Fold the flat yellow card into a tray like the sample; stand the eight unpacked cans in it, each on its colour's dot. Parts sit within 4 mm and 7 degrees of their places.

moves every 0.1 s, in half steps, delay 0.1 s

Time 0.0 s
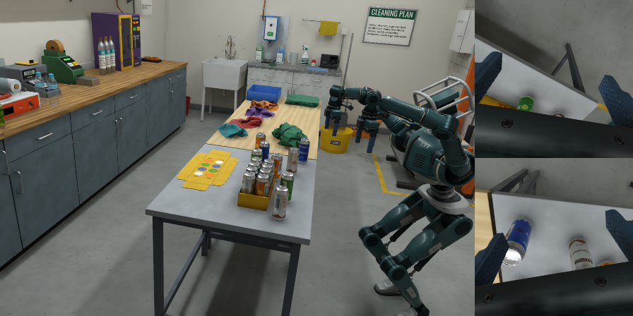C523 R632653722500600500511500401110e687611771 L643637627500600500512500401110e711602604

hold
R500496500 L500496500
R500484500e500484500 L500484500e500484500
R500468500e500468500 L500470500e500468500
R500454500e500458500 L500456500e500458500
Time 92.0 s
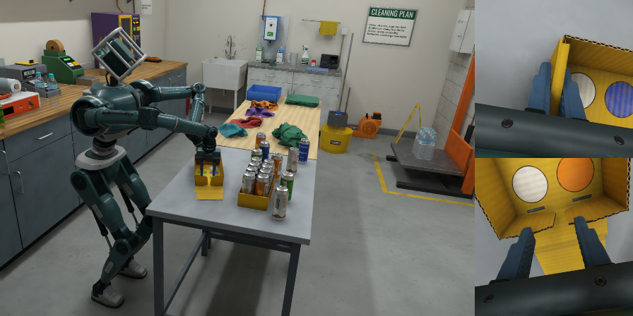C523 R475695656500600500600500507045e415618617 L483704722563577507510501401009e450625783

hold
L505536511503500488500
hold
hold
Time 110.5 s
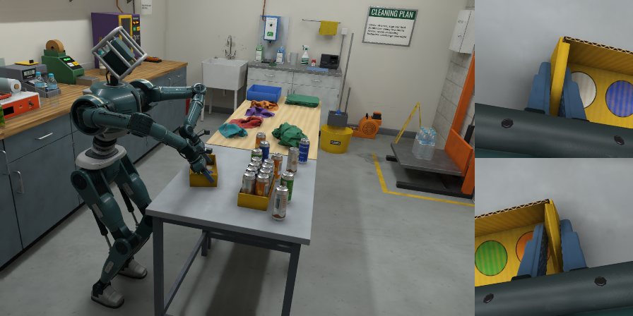C523 R481703658561579504509498400016e409621605 L476705721563578508511501401009e451625781

R505540494498502496497
R505542494499502494500
R504542496499500494497
hold
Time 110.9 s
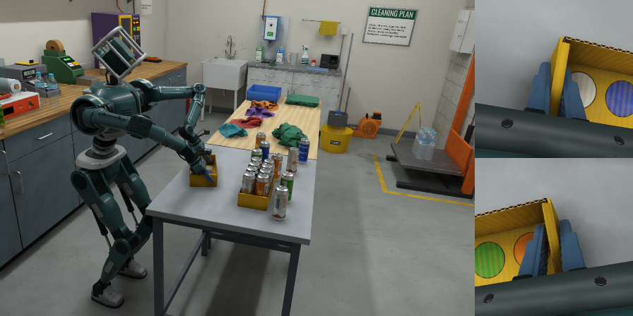C523 R482704658564577503507498400014e409623604 L476705721563578507511501401009e451625781

R504538498500498496497
hold
R506534499501496494497
hold
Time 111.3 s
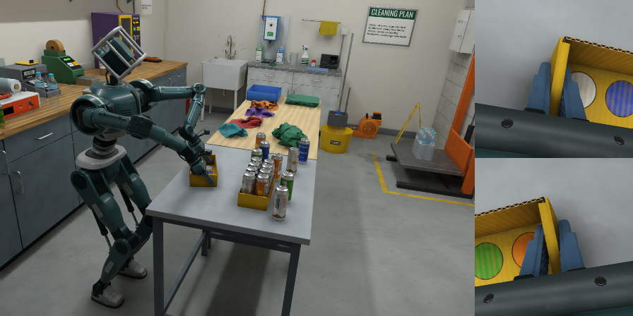C523 R482705658563578503506498400013e409623604 L476705721563578508511501401009e451625781

R506534499
R506532499499498494508
R504522500498498498500e502510502
R502510502500498502500e503494506
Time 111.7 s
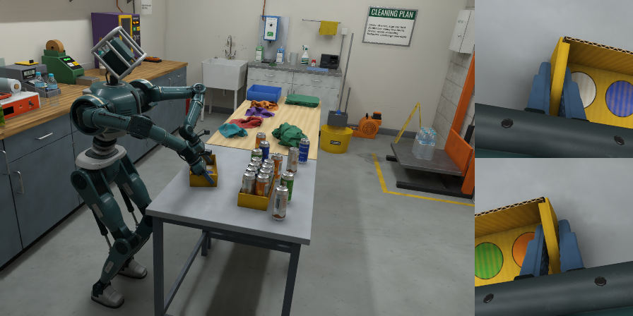C523 R482705658562578503507498400016e409623604 L476705721563578508511501401009e451625781

R504496504500498500500
R504486504
R506486503
hold
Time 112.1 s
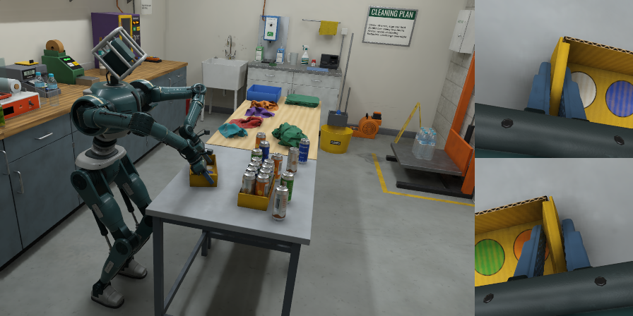C523 R481704658559580503508498400021e410620606 L476705721563578508511501401009e451625781

hold
hold
R502502500500500500497
hold
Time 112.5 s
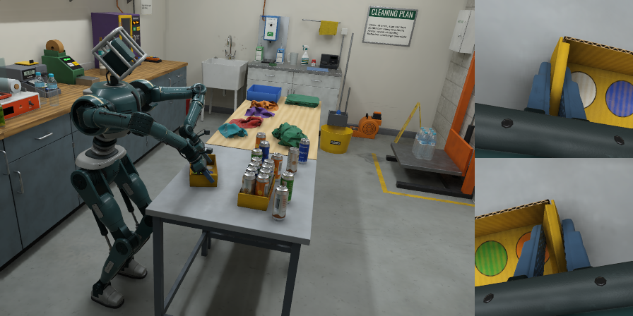C523 R481703658561579503508498400021e409620605 L476705721563578508511501401009e451625781

R502502500498500500497
R502502500498500500497
R502502500500500500500
R502502502500500500497
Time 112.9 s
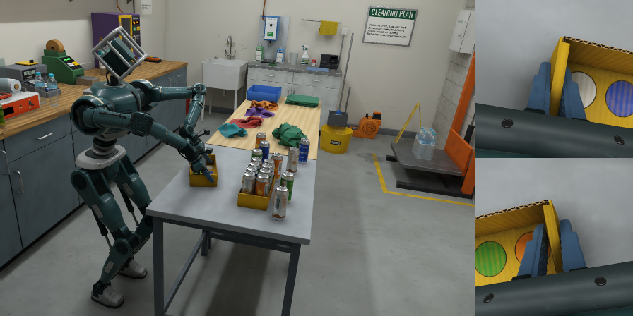C523 R481703658561579503508498400015e409620605 L476705721563578508511501401009e451625781

R502504502500500500500
R502504504500500500497
hold
R502502504500500500497
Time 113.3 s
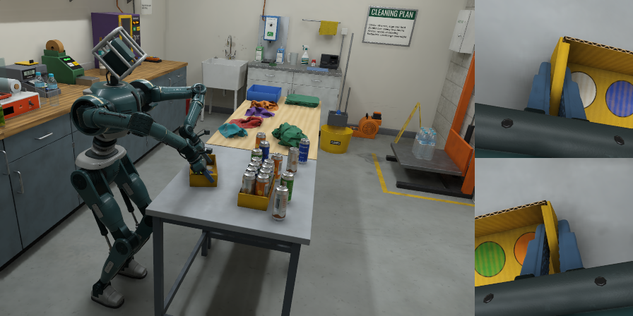C523 R481703658561579503508498400011e409620605 L476705721563578508511501401009e451625781

hold
hold
R501504506
R501510506
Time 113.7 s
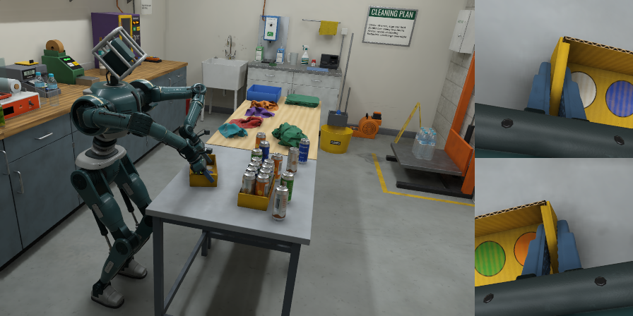C523 R481703658561579504508499400009e409620604 L476705721563578508511501401009e451625781

R502514504
R504522504
R504532502498502498500
R504540500499502494500
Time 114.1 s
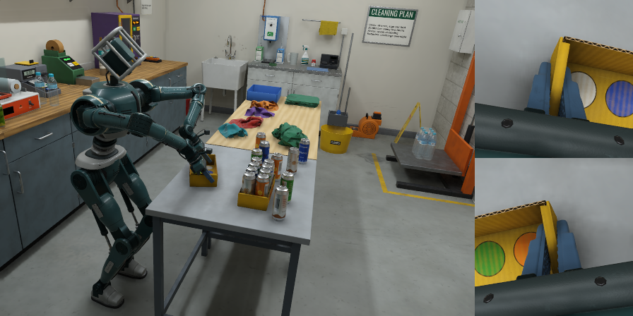C523 R482703657562579504508498400009e409621604 L476705721563578508511501401009e451625781

R504546500501502494500
R504542500498502496500
hold
hold
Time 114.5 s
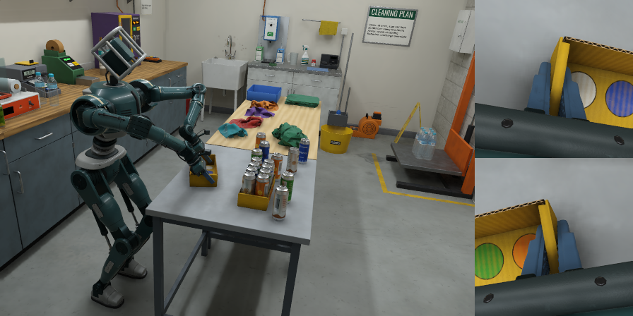C523 R482704657564576504508499400010e409623604 L476705721563578508511501401009e451625781

hold
R502530500498500500500 L500520504
R502524498498500502500 L500514500
R508522485e502504502 L503514486
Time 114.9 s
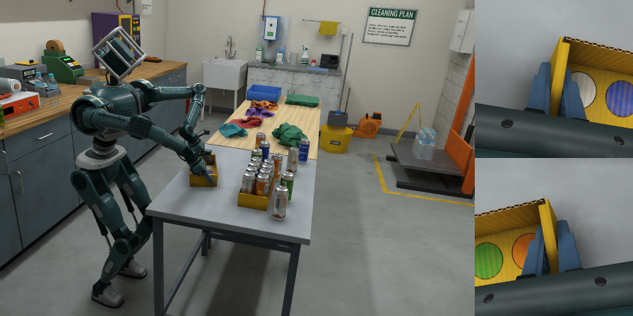C523 R482705658564577504508499400010e409623604 L476705721563578508511501401009e451625781

R516522465 L512514467
R527522433498502498500e483520472 L523514434
R534522407e472526459 L532514407
R535522395e474524463 L535514397
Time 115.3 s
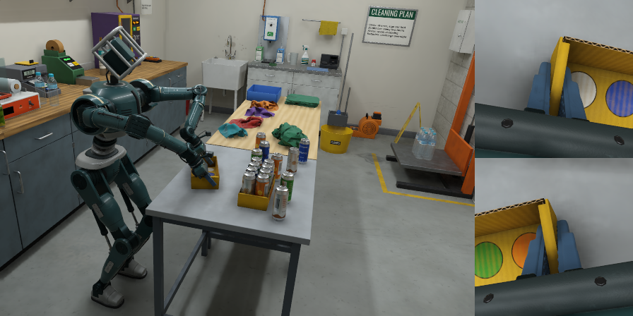C523 R485705649563577505509499400009e407622601 L479705713562578508511502401009e453626775

R535522395e474530465 L533514397
R535522395e475530469 L535514397
R535522397e479536474 L533514399
R529522419e488532485 L527514420500502496500
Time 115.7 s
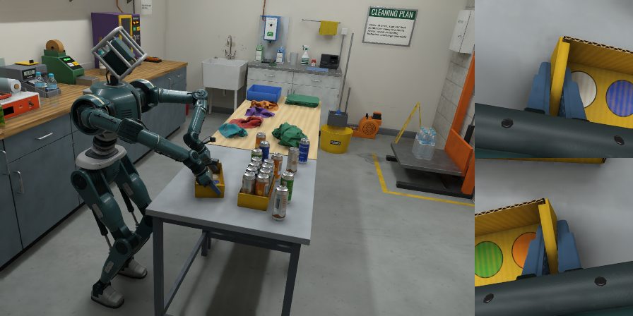C523 R492705629563578505509499400009e401624594 L486705692562578508511502401009e455628756

R522524442496504498515 L520516444500502496515
R514536465497504494500 L511528473501502492500
R510546479499504490500 L507538491501500488500
R505548488 L504540498
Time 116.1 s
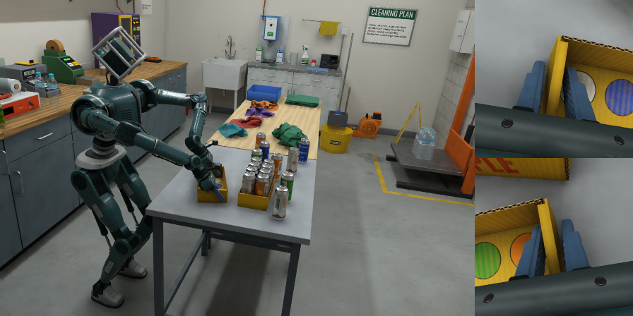C523 R495705620564577504509498400023e400627592 L489705683563577507510501400024e455630747

hold
hold
hold
L506536501
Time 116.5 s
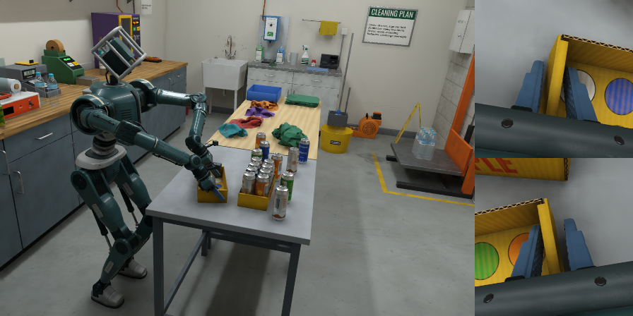C523 R495705620564577502509496400024e400627592 L489705683562578506509500400024e455631747

hold
R505544490507502493500 L506534501
R505528494506502497500 L504522498505498492500
R502510496506502503500 L502508496504498496500
R502492496504502500500 L503490494504498496500
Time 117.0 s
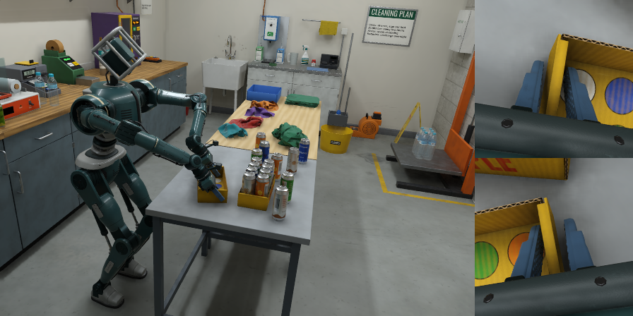C523 R495705620562578502509496400024e400626593 L488706683560580506509501400024e455631747

R504472496500500496500 L505472494
R504444498 L504446498
R502430500500500498540e489458493 L500432500500500498540e499454506
R498442498499500510540 L496440500499500510540
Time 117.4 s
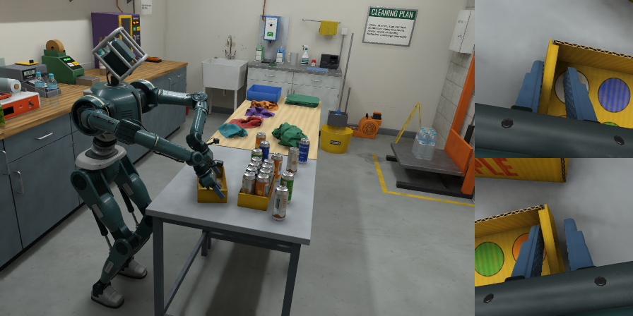C523 R495700619560580503508498400024e399623591 L488700682560580508510502400024e455628747

R492466499498500520540 L492462499498500518540
R494486501498500516540 L494484499498500516540
R498496502499500506532 L498496500499500506538
hold
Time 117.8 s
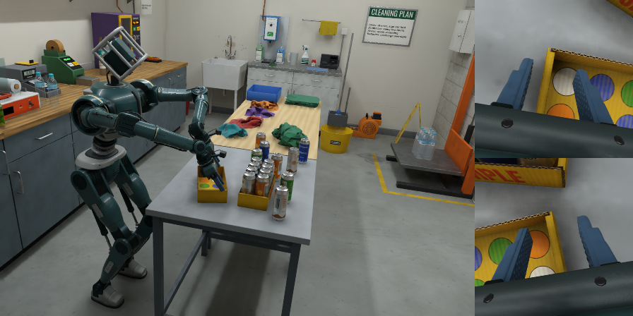C523 R494691619553585502508497400057e399617592 L487691682552585506509502400051e455622750

R500502500
hold
hold
hold
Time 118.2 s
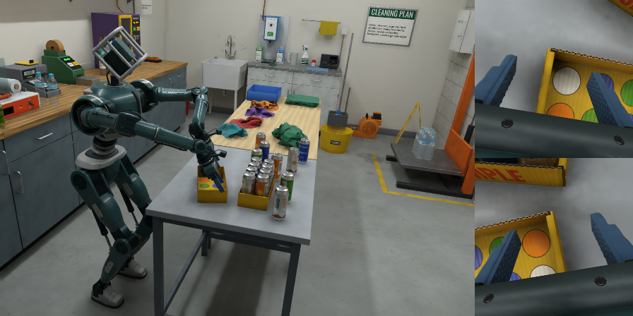C523 R494691619553585502508497400080e399617592 L487691682552585507509502400080e455622750

hold
hold
R498502500
R496502500
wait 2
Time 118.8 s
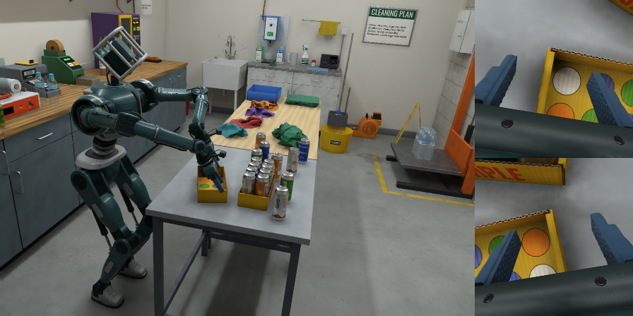C523 R493691619553585502508497400080e399617592 L487691682552585507509502400080e455622750

hold
R500496500 L500498500
R500486500e500486500 L500486500e500486498
R500470500e500470500 L500470500e500468498
R500456500e500456500 L500456500e500456500
